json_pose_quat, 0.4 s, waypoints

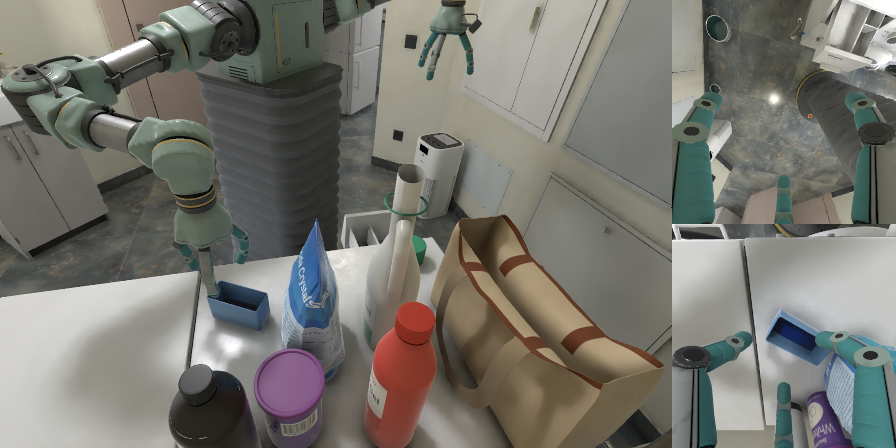R 323 -541 976, -1 1 -100, 97 25 -1, 81, tips 0 -48 147, 42 24 146, -42 24 146. L 444 214 1201, 0 0 -100, 0 -100 0, 142, tips 0 82 147, 71 -41 147, -71 -41 147. Camera 745 -804 1432, -42 67 -61, 84 54 2
{"right": {"position": [0.323, -0.541, 0.976], "rotation": [0.005, -0.610, -0.792, -0.001], "gripper": 0.081, "thumb": [0.000, -0.048, 0.147], "index": [0.042, 0.024, 0.146], "middle": [-0.042, 0.024, 0.146]}, "left": {"position": [0.444, 0.214, 1.201], "rotation": [0.000, -1.000, -0.001, 0.001], "gripper": 0.142, "thumb": [0.000, 0.082, 0.147], "index": [0.071, -0.041, 0.147], "middle": [-0.071, -0.041, 0.147]}}

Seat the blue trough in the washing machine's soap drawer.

{"right": {"position": [0.325, -0.537, 0.937], "rotation": [0.001, -0.614, -0.789, -0.001], "gripper": 0.075, "thumb": [0.000, -0.047, 0.146], "index": [0.041, 0.023, 0.146], "middle": [-0.041, 0.023, 0.146]}}
